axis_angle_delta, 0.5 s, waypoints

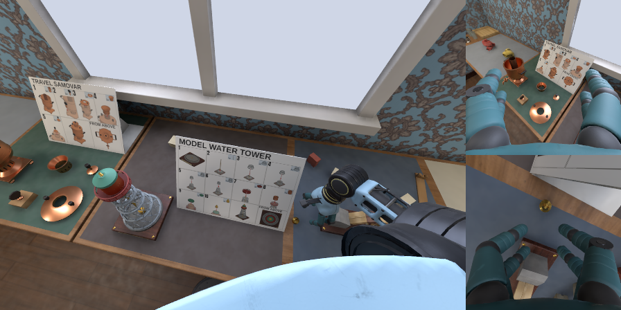R 241 -355 87, -1 5 -100, 100 -9 -1, 41, tips 19 -29 131, 19 29 131, -19 29 131, -19 -29 131. L 470 500 509, 91 16 -38, 17 -98 0, 112, tips 19 66 131, 19 -66 131, -19 -66 131, -19 66 131. Base. Head -18 54. Camera 120 -22 723, 56 -18 -81, -31 -95 0

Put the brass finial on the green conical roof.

right position: 0.4 1.6 -4.8; rotation: -0.91 -0.09 -0.41 3.3; gripper: 4.2; index: 0.0 0.0 0.0; middle: 0.0 0.0 0.0; ring: 0.0 0.0 0.0
left position: 0.0 0.0 0.0; index: 0.0 0.0 0.0; middle: 0.0 0.0 0.0; ring: 0.0 0.0 0.0
base: 0.0 0.0 0.0
head: 0.0 -0.1
